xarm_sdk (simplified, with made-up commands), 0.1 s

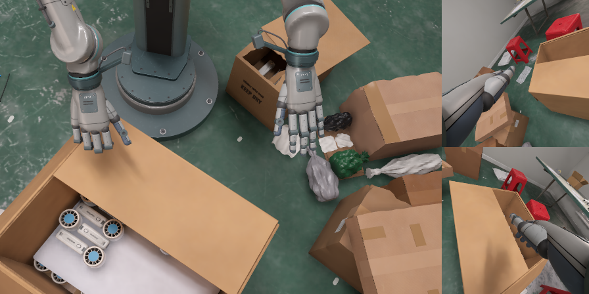R 533 -10 694, -11 7 -99, 97 23 -9, 0, tips 65 96 80, 23 89 110, 5 93 116, -14 87 111, -33 77 96. L 468 373 787, 0 0 -100, -94 -34 0, 26, tips 56 -104 74, 27 -140 92, 4 -149 97, -17 -141 93, -40 -121 81. Camera 893 175 1551, -39 9 -92, -13 98 14
right.set_servo_cartesian([533.2, -9.7, 694.1, -174.8, -5.3, 102.6])
right.set_gripper_position(0)
right.move_thumb(64.5, 95.9, 79.7)
right.move_index(23.5, 88.7, 109.9)
right.move_middle(4.5, 92.6, 115.8)
right.move_ring(-13.8, 86.6, 110.6)
right.move_little(-32.9, 76.6, 96.1)
left.set_servo_cartesian([468.5, 373.5, 787.4, -179.9, 0.0, -70.4])
left.set_gripper_position(240)
left.move_thumb(55.9, -103.6, 74.3)
left.move_index(26.6, -140.3, 92.0)
left.move_middle(4.3, -149.4, 96.8)
left.move_ring(-17.4, -141.3, 92.9)
left.move_little(-40.0, -120.6, 80.8)

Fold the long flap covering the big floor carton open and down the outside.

right.set_servo_cartesian([562.2, -20.8, 673.4, -170.0, -8.8, 96.6])
right.move_index(23.3, 88.7, 110.0)
right.move_middle(4.5, 93.3, 116.2)
right.move_ring(-13.9, 87.0, 110.8)
right.move_little(-32.7, 76.1, 96.3)
left.set_servo_cartesian([468.6, 373.2, 787.4, -179.9, 0.0, -70.4])
left.set_gripper_position(238)
left.move_thumb(55.8, -103.4, 74.7)
left.move_index(26.6, -140.0, 92.7)
left.move_middle(4.1, -149.3, 96.7)
left.move_ring(-17.5, -141.0, 93.1)
left.move_little(-40.1, -120.8, 80.8)
